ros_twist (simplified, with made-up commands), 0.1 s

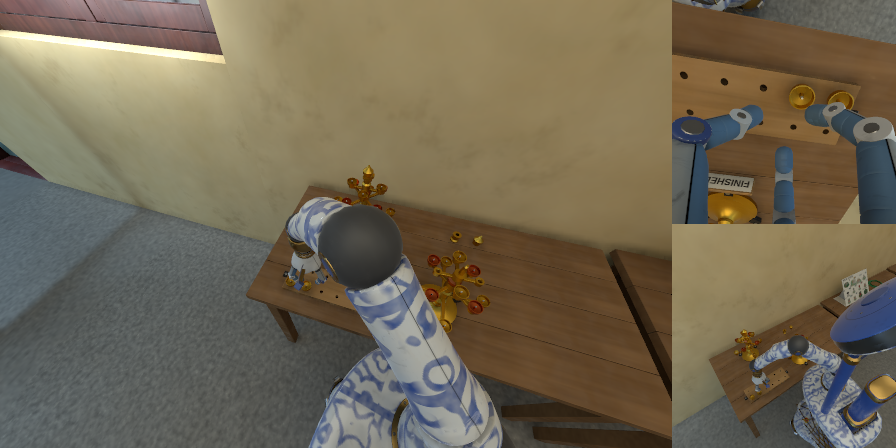R 293 419 121, 0 -1 -100, 21 98 -1, 44, tips 0 -30 147, 26 15 146, -26 15 147. Base. Camera 8 186 828, 57 28 -78, 44 -90 0

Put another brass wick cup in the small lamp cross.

twist: {linear: {x: -0.017, y: 0.043, z: -0.174}, angular: {x: -0.01, y: -0.01, z: -0.05}}
gripper: {position: 0.043}
thumb: {thumb_x: 0.000, thumb_y: 0.000, thumb_z: 0.000}
index: {index_x: 0.000, index_y: 0.000, index_z: 0.000}
middle: {middle_x: 0.000, middle_y: 0.000, middle_z: 0.000}
cmd_vel: {linear: {x: 0.000, y: 0.000}, angular: {z: 0.00}}
